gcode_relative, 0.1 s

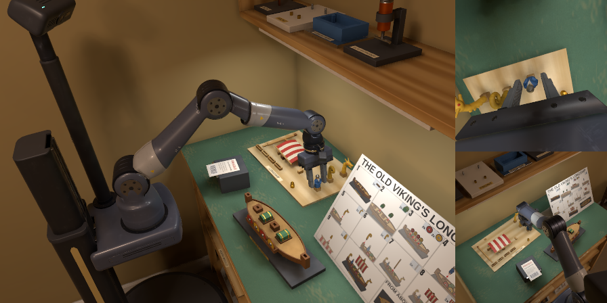R 656 -136 47, 1 -18 -98, -100 -6 1, 42. Base. Camera 97 -1007 891, 23 80 -56, 93 -35 -12

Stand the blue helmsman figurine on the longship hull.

G91 G1 X0.0 Y0.0 Z0.0 A0.2 B-0.1 C0.0 S32.7
